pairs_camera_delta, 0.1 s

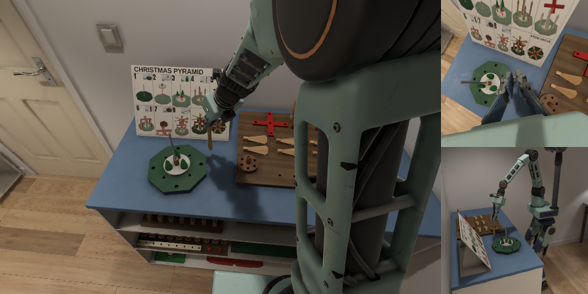R -38 -85 718, -28 24 93, 84 -40 36, 9. Base. Head 5 48. Camera 680, 0 -67 -74

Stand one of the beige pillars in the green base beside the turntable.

position x=-50 y=+6 z=+3 rotation rx=-0.1 ry=-2.6 rz=-2.9 grip=-9 | base forward=+0 left=+0 turn_left=+0.0 | head pan=+0.0 tilt=-0.1
